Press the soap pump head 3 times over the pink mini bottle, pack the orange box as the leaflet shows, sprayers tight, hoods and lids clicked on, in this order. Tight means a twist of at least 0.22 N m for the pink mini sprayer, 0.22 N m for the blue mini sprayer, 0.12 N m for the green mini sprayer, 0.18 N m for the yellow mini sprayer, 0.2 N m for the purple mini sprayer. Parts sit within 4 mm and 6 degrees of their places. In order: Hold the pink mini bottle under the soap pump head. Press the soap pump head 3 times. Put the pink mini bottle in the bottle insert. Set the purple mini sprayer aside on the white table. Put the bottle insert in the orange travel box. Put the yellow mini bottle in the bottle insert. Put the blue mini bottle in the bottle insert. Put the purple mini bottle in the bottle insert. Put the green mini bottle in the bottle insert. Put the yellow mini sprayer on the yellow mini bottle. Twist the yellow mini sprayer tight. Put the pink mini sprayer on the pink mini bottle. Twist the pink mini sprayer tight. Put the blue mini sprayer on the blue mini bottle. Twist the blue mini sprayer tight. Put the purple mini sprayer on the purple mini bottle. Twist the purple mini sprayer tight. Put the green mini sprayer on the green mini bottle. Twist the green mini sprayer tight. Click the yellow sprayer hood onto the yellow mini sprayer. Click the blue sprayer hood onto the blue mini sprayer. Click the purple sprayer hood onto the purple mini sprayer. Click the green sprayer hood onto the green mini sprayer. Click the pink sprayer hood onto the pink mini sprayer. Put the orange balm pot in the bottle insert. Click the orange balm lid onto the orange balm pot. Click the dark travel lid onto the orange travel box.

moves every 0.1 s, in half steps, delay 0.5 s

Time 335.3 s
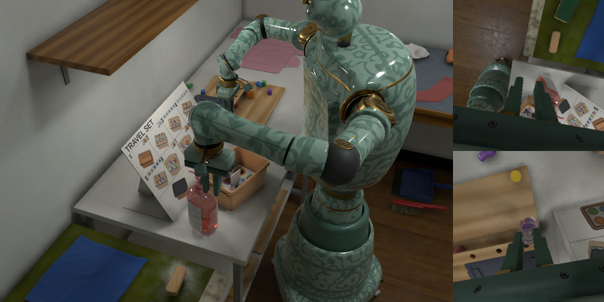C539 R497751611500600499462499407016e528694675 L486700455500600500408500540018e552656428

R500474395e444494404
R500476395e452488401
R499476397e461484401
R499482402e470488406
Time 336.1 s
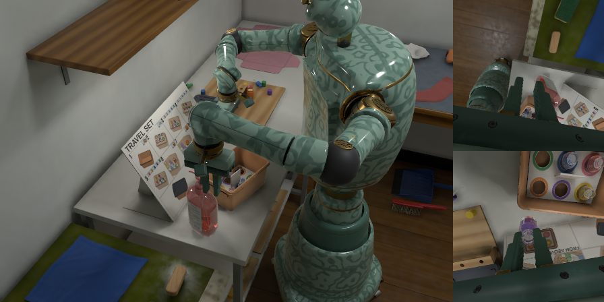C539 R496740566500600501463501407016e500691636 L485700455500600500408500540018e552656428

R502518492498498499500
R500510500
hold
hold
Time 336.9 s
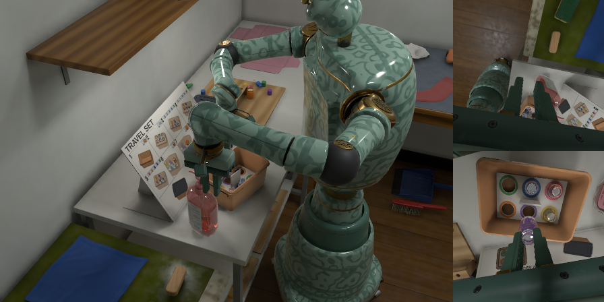C539 R496742547500600500464500407016e497693620 L485700455500600500408500540018e552656428

R502546501499500502500
R502558501e513548502
R500562500e516552499
R500560500e516546499
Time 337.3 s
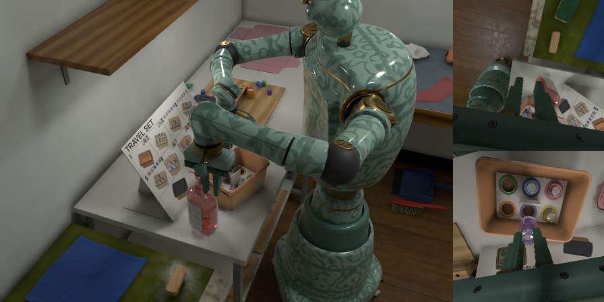C539 R496742547500600500464500407016e497693620 L486700455500600500408500540018e552656428

R502552501e514538498
R502542501e512530499
R500534500e510524498
R500528500e510520498
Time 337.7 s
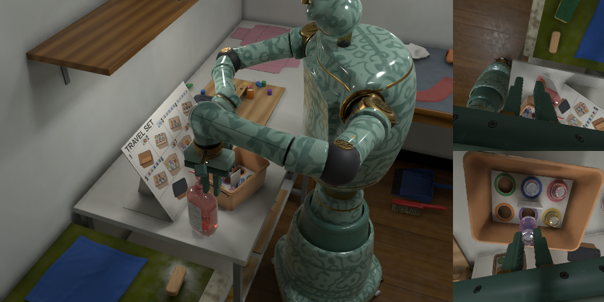C539 R496752547500600500464500407016e499701620 L486700455500600500408500540018e552656428

R502524501
R502516501
R502510501
R500504500
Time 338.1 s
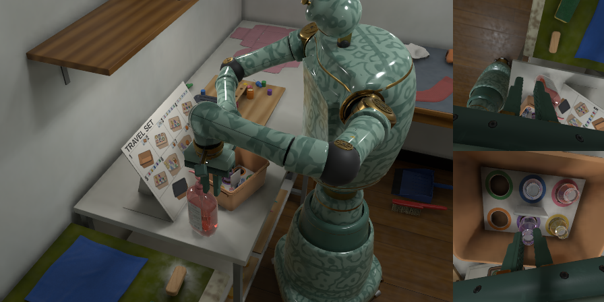C539 R496764547500600500464500407016e502709620 L486700455500600500408500540018e552656428

hold
hold
R502498501502500501514
R502498501502500501509
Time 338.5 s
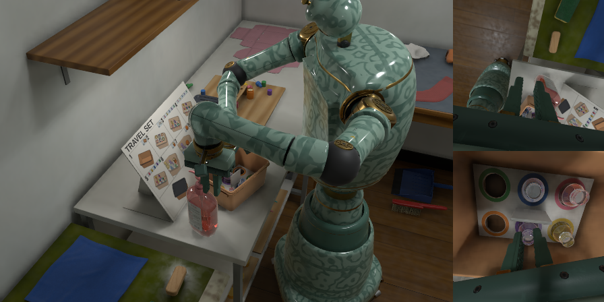C539 R496770547500600500464500407016e504713620 L486700455500600500408500540018e552656428

hold
hold
R500498500
R500490500
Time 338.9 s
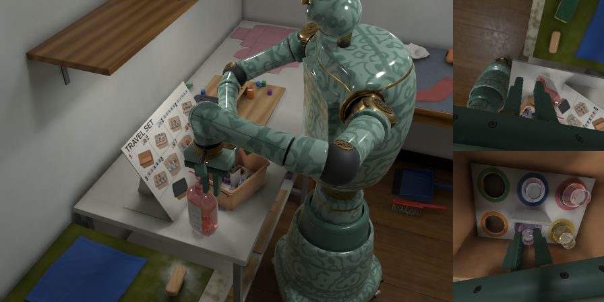C539 R496770547500600500464499407016e504713620 L486700455500600500408500540018e552656428

R500476500
R502458501
R503442504
R501436516
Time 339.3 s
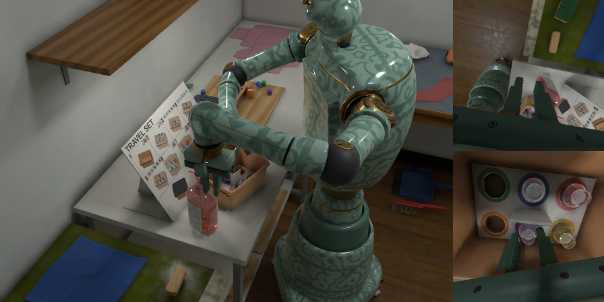C539 R496770547499600500464500407025e504713619 L486700455500600500408500540018e552656428

R500442531
R502458555e498476555
R504478578501502498503e510490576
R505492596e522496593
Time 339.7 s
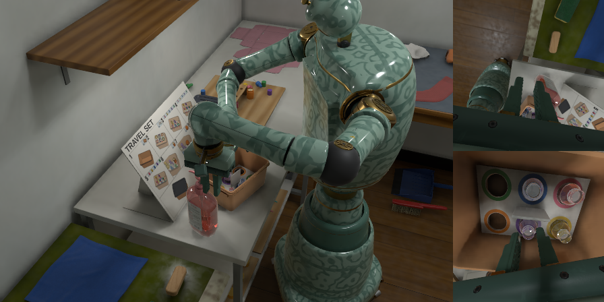C539 R496763547499600500464500407025e501707620 L486700455500600500408500540018e552656428

R505500605
R506506607500500500500
R506506607
R505506609
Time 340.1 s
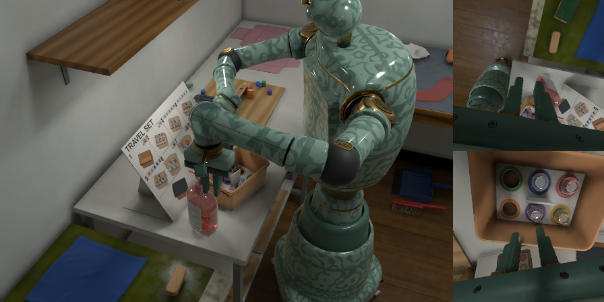C539 R496753554499600500464500407025e500701627 L486701455500600500408500540018e552656428

R503506608
R506506607
R506504607
R506504607
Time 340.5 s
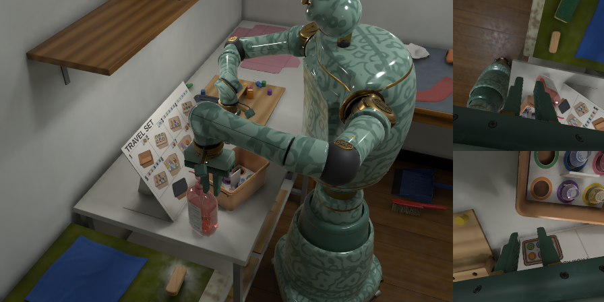C539 R497752578499600499463499407028e510700653 L486700455500600500408500540018e552656428

R505504605
R504504606
R504504606
R505504605
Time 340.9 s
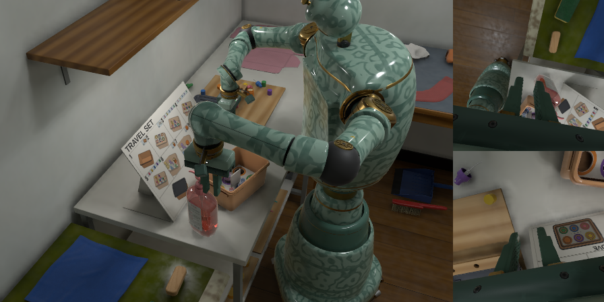C539 R498754602500600499463499407028e525696673 L486700455500600500408500540018e552656428

R505504605
R504504606500502500500
R504504606502502501503
R504504606
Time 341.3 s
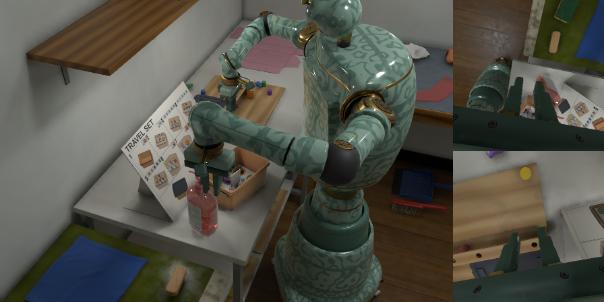C539 R499755622500600499463499407028e539690683 L486700455500600500408500540018e552656428

R504504606
R504504606500500500500
R505504605
R504502593
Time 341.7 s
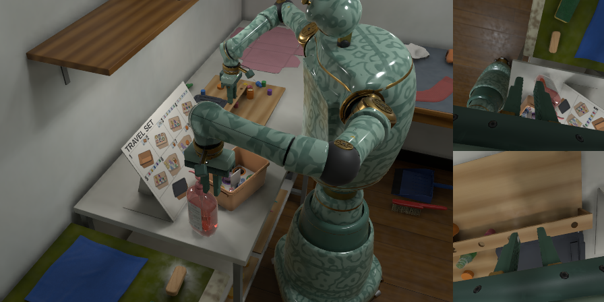C539 R500756645500600499462499407028e555681690 L486700455500600500408500540018e552656428

R504502580
R503502557
R501500534
R501500516
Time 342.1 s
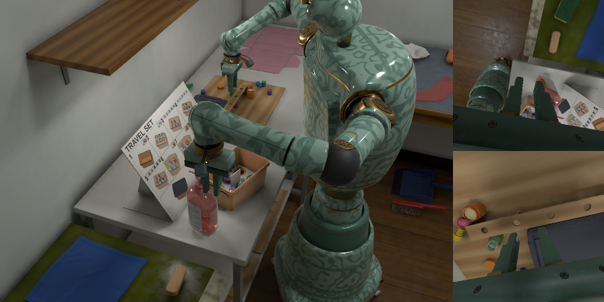C539 R502757672500600499462500407031e566672692 L486700455500600500408500540018e552656428

R500500504
hold
R500498500
hold
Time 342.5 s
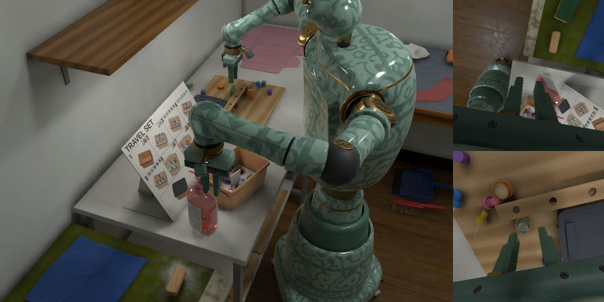C539 R503758687500600499462500407031e568671692 L486700455500600500408500540018e552656428

hold
R500504500
R500512500
R502520501
